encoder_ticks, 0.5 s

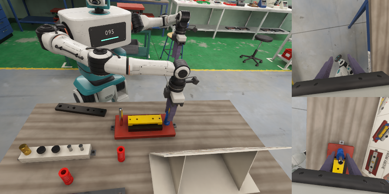R joints 89 -11 -91 41 -90 88 -2, 551 60 92, 0 0 -100, 81 -59 0, 45. L joints 129 102 -109 131 -83 110 -95, 270 420 177, 0 0 -100, 81 -59 0, 60. Torso joints 392. Base. Camera 826 -398 643, -53 54 -66, 67 74 7
3058,1926,1009,2518,1024,3053,2024,45,3519,3211,807,3533,1104,3296,965,60,392,0,0,2048

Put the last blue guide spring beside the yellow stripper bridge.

3147,1966,1051,2567,1064,3135,2037,60,3520,3209,807,3534,1104,3296,967,60,392,0,0,2048
